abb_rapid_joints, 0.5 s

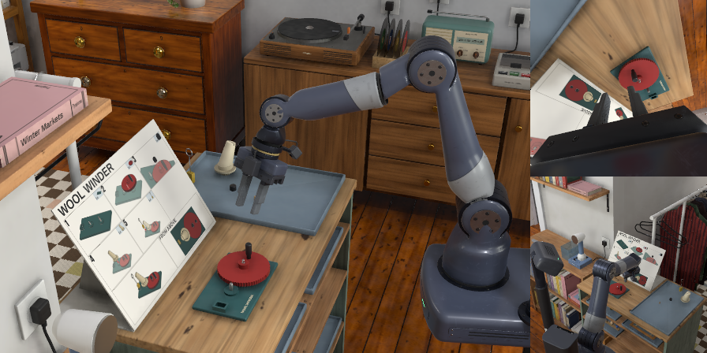R joints 3 29 78 20 59 -67, 583 39 137, 28 27 -92, -82 57 -8, 34. Torso joints 439. Base. Camera 389 1437 1039, 10 -86 -51, -99 -11 -1
MoveAbsJ [2.8,28.6,78.2,19.5,58.7,-66.9], vmax, fine, tool0;
g_MoveTo 34.3;
Set_torso [438.9];
Set_base [0.0,0.0,0.0];

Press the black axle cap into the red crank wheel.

MoveAbsJ [11.8,27.0,80.1,9.4,48.2,-42.7], vmax, fine, tool0;
Set_base [0.0,-0.1,0.0];
